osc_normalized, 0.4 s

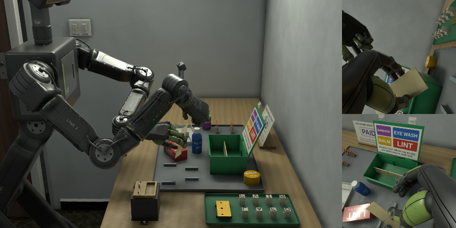R 539 -51 242, -24 62 -74, 97 10 -23, 26, tips 15 26 124, 24 67 125, 6 67 125, -10 40 66, -22 39 59. L 491 -42 132, 74 31 -59, -64 56 -52, 34, tips 16 -23 124, 24 -72 125, 6 -71 125, -10 -43 56, -22 -42 51. Base. Camera 517 -1423 778, -4 93 -35, 100 3 -2

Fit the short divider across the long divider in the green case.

[-0.016, 0.117, -0.115, 0.038, 0.071, -0.012, 0.46, 0.000, 0.000, 0.000, 0.000, 0.000, 0.000, 0.000, 0.000, 0.000, 0.000, 0.000, 0.000, 0.000, 0.000, 0.000, 0.070, 0.061, 0.092, 0.204, -0.264, -0.154, 0.60, 0.000, 0.000, 0.000, 0.000, 0.000, 0.000, 0.000, 0.000, 0.000, 0.000, 0.000, 0.000, 0.000, 0.000, 0.000, 0.000, 0.000, 0.000]
